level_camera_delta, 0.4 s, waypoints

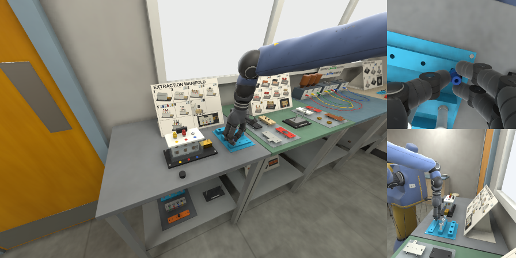R 205 424 522, 0 100 0, -85 0 -53, 4, tips 0 -13 176, 15 15 178, -15 12 177. Base. Head -1 34. Camera 1376, 0 57 82, 100 0 0

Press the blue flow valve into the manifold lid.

R470441495500466500496t500509496i500491497m500494498 B500500500 E500500
